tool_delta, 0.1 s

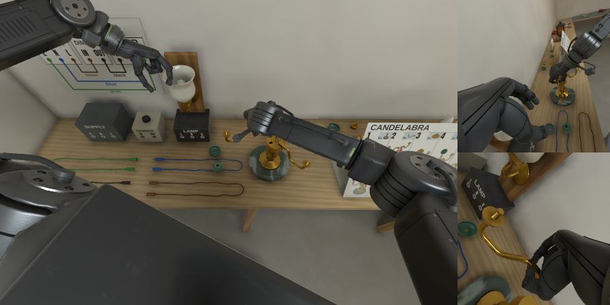R 82 520 425, 21 97 11, -29 -5 96, 2, tips 15 28 91, 15 47 93, 6 36 54, -9 33 89, -18 34 44. L -180 336 426, 24 90 -35, -82 0 -57, 36, tips 13 -15 104, 20 -64 105, 5 -64 105, -8 -34 55, -18 -33 50. Base. Head 26 57. Camera 1539, 0 84 54, 100 0 0

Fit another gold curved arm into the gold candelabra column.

R501501504499500500498t501513493i501490494m500500501r500502502 L500500500500500500501t499501500i500499500m500500500r500500500l499500499 B500500500
